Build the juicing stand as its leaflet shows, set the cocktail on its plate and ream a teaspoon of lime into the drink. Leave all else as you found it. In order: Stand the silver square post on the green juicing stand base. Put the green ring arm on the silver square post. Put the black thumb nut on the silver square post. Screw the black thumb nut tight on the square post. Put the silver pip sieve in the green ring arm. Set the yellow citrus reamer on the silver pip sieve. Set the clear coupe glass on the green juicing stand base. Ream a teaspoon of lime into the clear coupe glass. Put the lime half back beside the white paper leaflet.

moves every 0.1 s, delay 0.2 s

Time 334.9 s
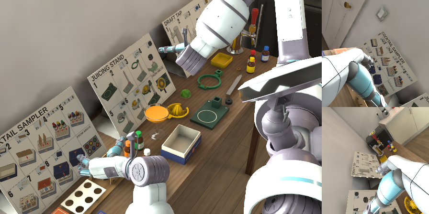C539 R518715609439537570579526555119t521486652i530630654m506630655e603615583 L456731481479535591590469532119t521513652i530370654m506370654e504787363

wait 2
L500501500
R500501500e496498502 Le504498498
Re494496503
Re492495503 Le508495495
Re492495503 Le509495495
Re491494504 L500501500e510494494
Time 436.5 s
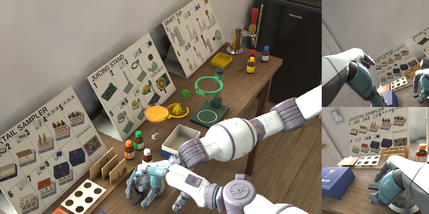C539 R483784475461571441417500555022t521529653i522588655m509555592e626754552 L502728439441577526570564469119t521514652i530370654m506370654e622686327

Rt500503500i501495500
Rt500503500i500495500
Rt500503500i500495500
Rt500504500i500495500
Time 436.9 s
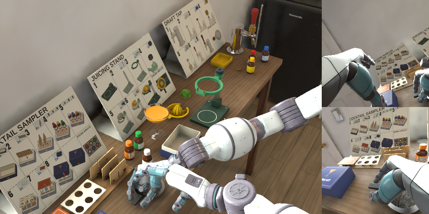C539 R484784474462571441416500555014t522533653i523581655m509555592e625754552 L502728439441577526570564469119t521514652i530370654m506370654e622686327

Ri501495500
Rt500504500i501495500
Rt500504500i501495500
Rt499500500i500499500
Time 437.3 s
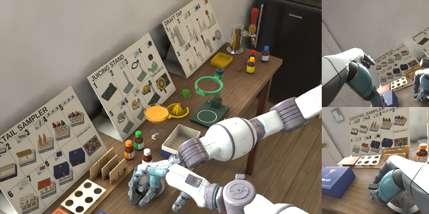C539 R484784474462571441416500555007t522537653i524576655m509555592e625754552 L502728439441577526570564469119t521514652i530370654m506370654e622686327

Rt500509498i501491497m500500498
Rt502518494i503482493m500499496
Rt503523492i504478491
Rt502523492i504478491m500500496
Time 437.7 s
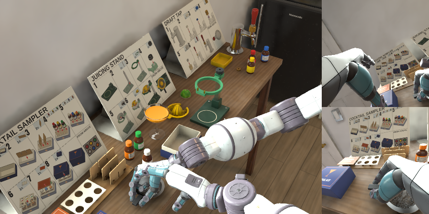C539 R484784474462571441416500555005t522538653i524573655m509555592e625754552 L502728439441577526570564469119t521514652i530370654m506370654e622686327

Rt502524492i503477491m500500496
Ri503477491m500500496
Rt503523492m500500496
R500498500
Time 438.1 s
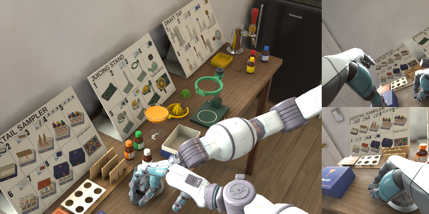C539 R484784474462571441416501555002t521540653i524572655m509554587e625754552 L502728439441577526570564469119t521514652i530370654m506370654e622686327

R500490500500499500500m500500496
R501480502500497500500
R503468506500493500500m500500497
R506460512500489500500m500501498e492482534
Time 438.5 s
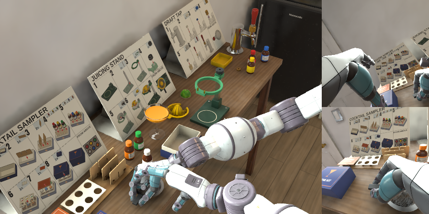C539 R484781474462571440416501554002t521540653i524572655m509554582e625753554 L502728439441577526570564469119t521514652i530370654m506370654e622686327

R512456519500486500500e494478546
R518457527500484500500e498477553
R523460532500483499500e503477555
R525463535500483499500e506476555
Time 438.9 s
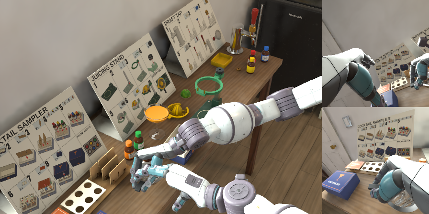C539 R487767479469571436410499543003t521540653i524572655m509555579e623748565 L502728439441577526570564469119t521514652i530370654m506370654e623686327

R527466537499483499500e510475553
R528470538499483499500e512476550
R528471540500483499500e514476547
R529475541500483499500e516478542
